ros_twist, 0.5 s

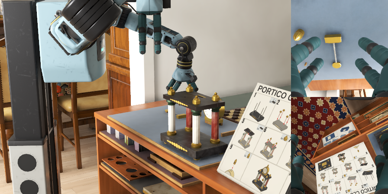R 268 -231 424, 0 0 -100, 0 100 0, 112, tips 19 -66 131, 19 66 131, -19 66 131, -19 -66 131. L 386 448 107, -8 15 -98, -90 -44 1, 52, tips 18 34 131, 19 -34 131, -19 -33 131, -19 33 131. Base. Camera 276 -1463 603, -2 97 -25, 100 1 -2

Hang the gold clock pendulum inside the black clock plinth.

right_twist: {linear: {x: 0.000, y: 0.000, z: 0.000}, angular: {x: 0.00, y: 0.00, z: 0.00}}
right_gripper: {position: 0.112}
right_thumb: {thumb_x: 0.000, thumb_y: 0.000, thumb_z: 0.000}
right_index: {index_x: 0.000, index_y: 0.000, index_z: 0.000}
right_middle: {middle_x: 0.000, middle_y: 0.000, middle_z: 0.000}
right_ring: {ring_x: 0.000, ring_y: 0.000, ring_z: 0.000}
left_twist: {linear: {x: -0.007, y: 0.055, z: -0.067}, angular: {x: 0.04, y: 0.03, z: 0.10}}
left_gripper: {position: 0.052}
left_thumb: {thumb_x: 0.000, thumb_y: 0.000, thumb_z: 0.000}
left_index: {index_x: 0.000, index_y: 0.000, index_z: 0.000}
left_middle: {middle_x: 0.000, middle_y: 0.000, middle_z: 0.000}
left_ring: {ring_x: 0.000, ring_y: 0.000, ring_z: 0.000}
cmd_vel: {linear: {x: 0.000, y: 0.000}, angular: {z: 0.000}}
